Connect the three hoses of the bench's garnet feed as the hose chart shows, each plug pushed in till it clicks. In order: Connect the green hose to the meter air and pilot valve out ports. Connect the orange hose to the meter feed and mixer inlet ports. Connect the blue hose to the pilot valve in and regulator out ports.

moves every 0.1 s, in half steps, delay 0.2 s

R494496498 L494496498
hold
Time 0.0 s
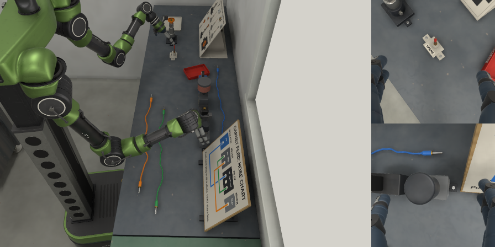C549 R518778477539589523514519403126t500425646i512574647m488574647e419758427 L464767656525590535573506432126t500575645i512426647m488426647e398746577

hold
hold
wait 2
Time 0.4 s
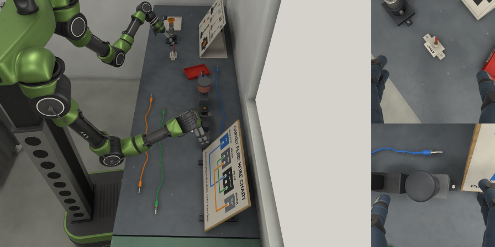C549 R518778477538589523514519403126t500425646i512574647m488574647e419758427 L463766656525590535573506432126t500575645i512426647m488426647e398746577

hold
hold
hold
hold
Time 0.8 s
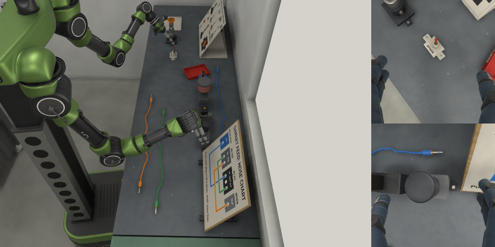C549 R518778477538589523514519403126t500425646i512574647m488574647e419758427 L463766656525590535573506432126t500575645i512426647m488426647e398746577

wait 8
R497498497t500501500i500499500m500499500 L498498495t500499500i500501500m500501500
R495500490499496497500t500509500i500491500m500491500 L497498486502504501500t500491500i500509500m500509500
R492502480498494495500t500512500i500488500m500488500 L497500471506510502500t500488500i500512500m500512500
R486502461494486492500t500511499i500489499m500489499 L495504447511518504500t500489500i500511500m500511500
R480502444491480488500t500510499i500490499m500490499 L494508421515526505500t500489500i500511500m500511500
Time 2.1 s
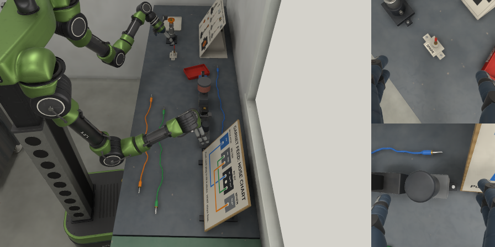C549 R518778477539589523514519403125t500428646i512570647m488570647e419758427 L463767656525590535573506432126t500572646i512429647m488429647e398746577

R474504429490476486500t500511500i500489500m500489500 L492510404517534506500t500489500i500511500m500511500
R469506425489474483500t500512500i500488500m500488500 L490510397520536505500t500489500i500511500m500511500
R468504425487474483500t500512500i500488499m500488499 L489512394521538506500t500489500i500511500m500511500
R468504425483474481500t500512495i500488494m500488494 L489512394523536506500t500489497i500511496m500511496
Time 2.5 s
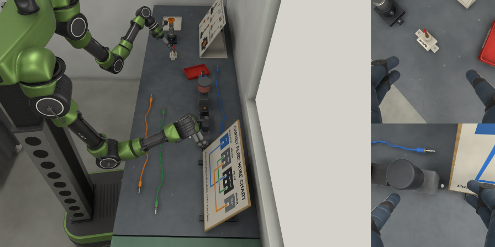C549 R515778468542588523526513404095t500443645i512555646m488555646e415759424 L463768644528588539562515423095t500557646i512444647m488444647e395751568

R468504425483474483500t500512489i500487488m500487488 L489512394524536504500t500489492i500511491m500511491
R468506423481474482500t500513485i500487486m500487486 L489512394522536504500t500488486i500513485m500513485
R468506423480476480500t500512489i500489490m500489490 L489512394522538504500t500488487i500511488m500511488
R468506423478476477500t500511494i500490495m500490495 L489512394522538504500t500489492i500511493m500511493
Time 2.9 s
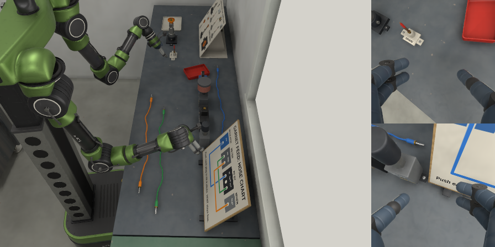C549 R510779454549584523542501409062t500459641i512538641m488538641e409761421 L462770625535583544542529414066t500543643i512459643m488459643e389758553

R466506424476478477500t500503500i500499500m500499500 L488514392522538504500t500490496i500510497m500510497
R466504422474478478500t500508497i500494498m500494498 L488514392520536503500t500498498i500501499m500501499
R466504422472478477500t500504500i500496500m500496500 L487514393520538503500t500488494i500509497m500509497
R466506424470480477500t500509496i500493498m500493498 L487512393518538504500t500497498i500502499m500502499
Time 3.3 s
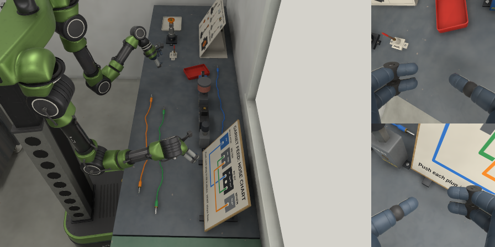C549 R504780440557580521555482418037t500472630i512527631m488527631e401762419 L460773606544577547520542412037t500528630i512474631m488474631e381762539

R466506424468482478500t500516491i500488495m500488495 L489512394516538504500t500489495i500509497m500509497
R468506425464482481500t500503499i500497499m500497499 L488512396513536505500t500502503i500500501m500500501
R467504427463482485500t500494504i500503502m500503502 L488512396511538504500t500496500i500504500m500504500
R467504427462484486500 L488512398511538506500t500505504i500497502m500497502
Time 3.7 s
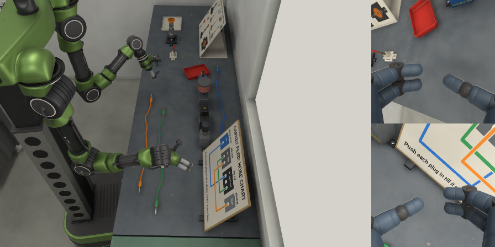C549 R499781426566574515560460431019t500483626i512519629m488519629e393763419 L459775586553573544498553415024t500520626i512479629m488479629e370763527

R469504427460486488500 L490512399509538505500
R469504427458486491500 L490512399507538505500t500504502
R471504428457486495500 L489512400505540504500
R470504430458486500500 L489512400505540504500
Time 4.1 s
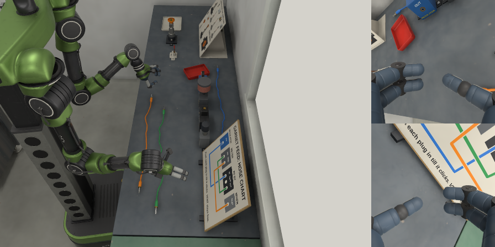C549 R493782410572569505562438452027t500477630i512522631m488522631e385763421 L458778564561571535474559424027t500522629i512479630m488479630e357762522

R470504430459488502500 L488512402503540503500
R470504430457488506500 L488512402503540503500
R470504430459488509500 L489510405501540503500
R471504432458488510500 L489512405501540504500
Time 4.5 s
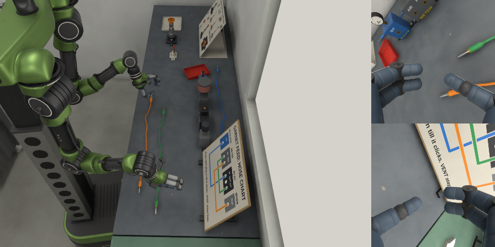C549 R488783399573568495565429473028t500477630i512522631m488522631e382763422 L456780548565572523457561433028t500523630i512478630m488478630e351761522

R471502432459488513500 L491512406499540504500
R471502432460490516500 L491512406499540502500
R471502432462490518500 L491510406497540501500
R473504433461488520500 L491510407497540501500
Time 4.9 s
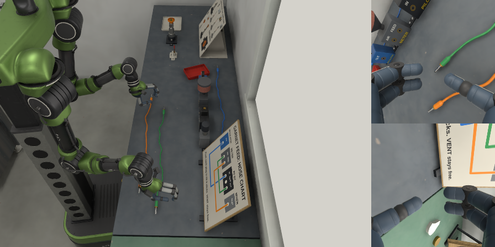C549 R483784385570569483570429497028t500477630i512522631m488522631e381763422 L455782530568573508441560447028t500523630i512478630m488478630e347760526

R474504436464488519500 L491510412496538501500
R475502440466490518500 L491510418496536499500
R480502455474492514500 L493508436496530499500
R486502469481496510500 L495504456498520499500
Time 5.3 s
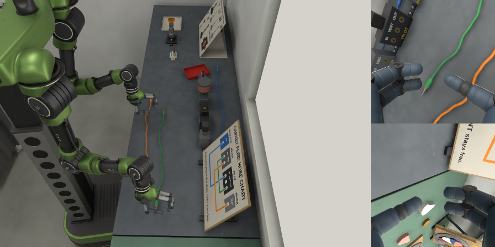C549 R479785373564571472577439519028t500477630i512522631m488522631e381763422 L454784513567574490429559462028t500523630i512478630m488478630e348760531

R492500482490498505500 L496502475498510499500
hold
hold
hold
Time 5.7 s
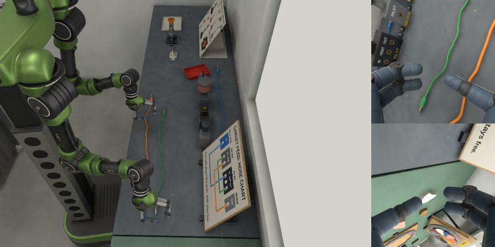C549 R476785366560572465580448530028t500477630i512522631m488522631e381763423 L453785503565573480425560472028t500523630i512478630m488478630e349760533

hold
hold
hold
R497498501 L497498501
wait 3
R497496501 L497496501
R497486501e500486500 L497486501e500486500
R497470501e500470500 L497470501e500470500
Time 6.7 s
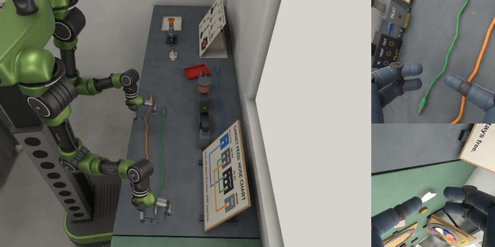C549 R476785366560571464580448530028t500477630i512522631m488522631e381763423 L453785503565573480425559472028t500523630i512478630m488478630e349760533

R498452499e500456500 L498452499e502456501
R498440499e503452499 L498440499e504452499
R498438499e503450499 L498440499e504452499
R498444499e503450499 L497446501e503452499
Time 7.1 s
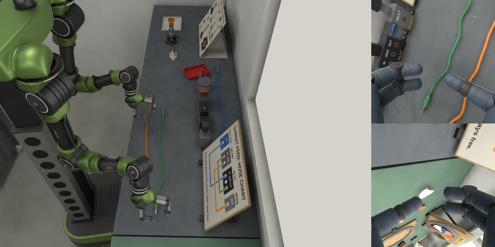C549 R476779366560571464580448530028t500477630i512522631m488522631e381759423 L453779503565573480425560472028t500523630i512478630m488478630e349756533

R497450501e500452500 L499452502e500452500
R497454501e500452500 L499454502e500452500
R497452501e500452500 L498452499e500452500
R498452499e500452500 L498452499e500452500
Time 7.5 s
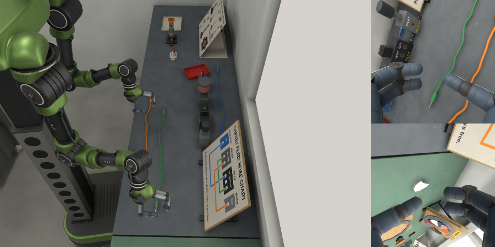C549 R476769366560572464580448530028t500477630i512522631m488522631e381750423 L453769503565573480425559472028t500523630i512478630m488478630e350747533

R498452499e500452500 L498452499e500452500
R500454500e500452500 L497454501e500452500
R499462502e497452501 L497460501e496450501
R497474501e496462501 L497476501e496462501
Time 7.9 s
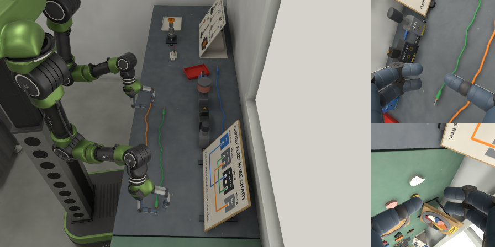C549 R476761365560572464580448530028t500477630i512522631m488522631e381741423 L453760503565573480425559472028t500523630i512478630m488478630e350739533

hold
hold
hold
hold
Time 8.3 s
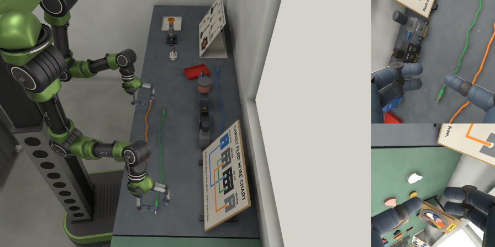C549 R475757366560572464580448530028t500477630i512522631m488522631e381734423 L453757503565573480425559472028t500523630i512478630m488478630e349732533

hold
B500504498
B501514493
B501528487
B502541481
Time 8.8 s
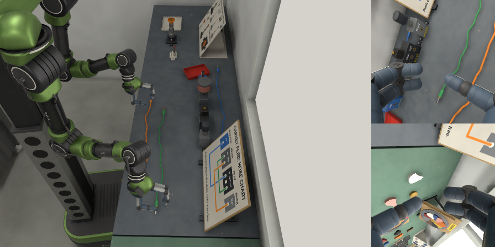C549 R475757366560572464580448529028t500477630i512522631m488522631e380734423 L453757503565573479424559472028t500523630i512478630m488478630e349732533

B502550477
R498494512 B503556474
B503559473
B503557473
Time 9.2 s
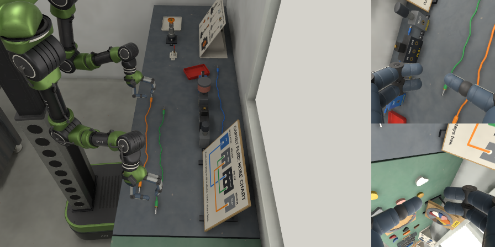C549 R466756378558571461582448525028t500477630i512522631m488522631e376734439 L453757516564573475423559477028t500523630i512478630m488478630e350732550

B503552476
L500498494 B503543480
B502532485
B500518491
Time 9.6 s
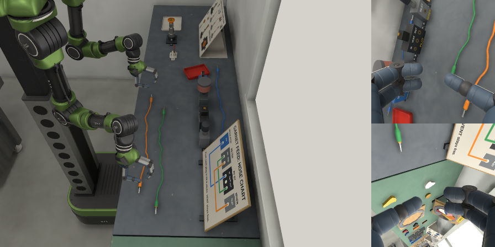C549 R457756395555571456583448518028t500477630i512522631m488522631e372734462 L454757534562573470421559483028t500523630i512478630m488478630e355732576

hold
hold
hold
hold
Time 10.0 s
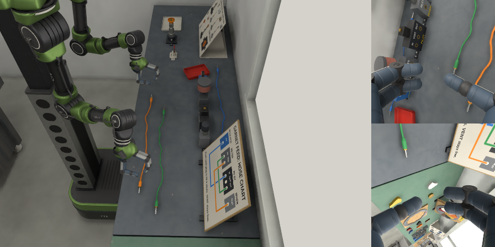C549 R455756399554571455584448516028t500477630i512522631m488522631e371734471 L455757538561573469421559485028t500523630i512478630m488478630e358732585

hold
hold
R501508504502500501500 L501512504504498501500
R503526499506500502500 L503528499509498503500
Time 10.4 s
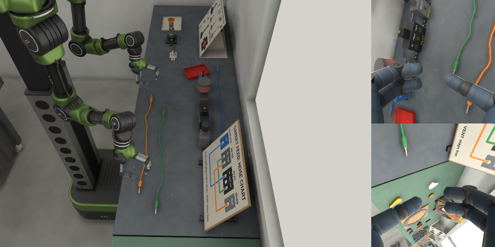C549 R455757398554572455584448516028t500477630i512522631m488522631e371734470 L455756537561573469421560485028t500523630i512478630m488478630e357732584

R507554492512500502500 L506554494519494507500
R510576489518498504500 L511576493526492509500
R512592490520498505500 L515592493532490511500
R513600492521498507500 L517598495536490513500
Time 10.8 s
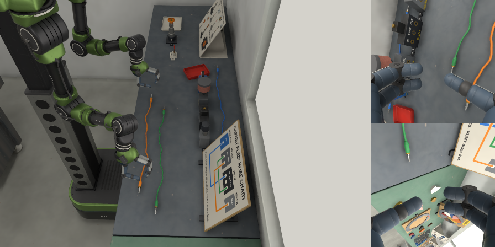C549 R456763398553574458584448514028t500477630i512522631m488522631e372734470 L456763537559577476420558487028t500523630i512478630m488478630e359732585

R515602493521498507500 L517602495536490513500
R516600491521498506500 L517602495536490513500
R514598490521498506500 L515600495536490513500
R510590491521498506500 L513592494532490511500
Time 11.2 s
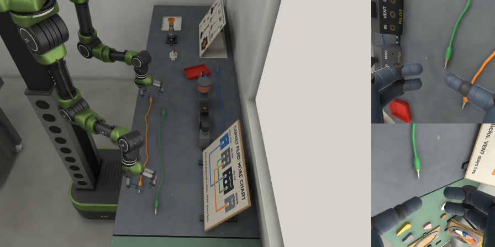C549 R459782397550581469586450508028t500477630i512522631m488522631e376734467 L459782537554584498416554494028t500523630i512478630m488478630e369734583

R506570494515500505500 L510572495524492509500
R504548495511500504500 L507550498517494506500
R502524501 L502526501
R499508502
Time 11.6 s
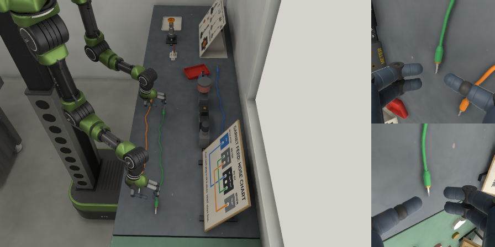C549 R461798395547586480588453503028t500477630i512522631m488522631e384734461 L462799536547586518412548499028t500523630i512478630m488478630e381734576

hold
hold
hold
R504504501503498503500 L504504499496502505500
